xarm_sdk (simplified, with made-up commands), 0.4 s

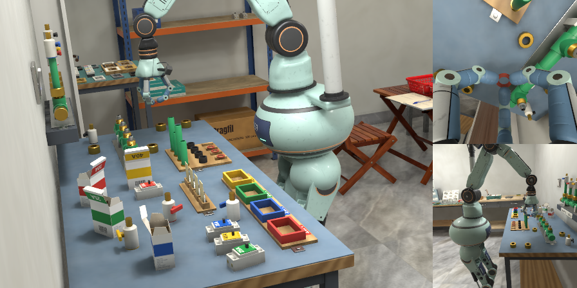R 441 -52 146, 0 1 -100, 100 2 0, 18, tips 0 -18 133, 14 8 133, -15 8 133. Base. Camera 714 1767 574, -24 -92 -30, -96 27 -8
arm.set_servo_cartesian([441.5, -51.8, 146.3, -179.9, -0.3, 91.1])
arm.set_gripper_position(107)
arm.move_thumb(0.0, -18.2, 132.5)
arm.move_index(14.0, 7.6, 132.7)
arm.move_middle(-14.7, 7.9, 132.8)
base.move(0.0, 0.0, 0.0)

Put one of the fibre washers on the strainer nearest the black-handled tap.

arm.set_servo_cartesian([516.6, -110.5, 143.7, -180.2, 0.0, 91.1])
arm.set_gripper_position(16)
arm.move_thumb(0.0, -15.5, 131.1)
arm.move_index(8.9, 5.2, 129.4)
arm.move_middle(-9.8, 5.4, 129.5)
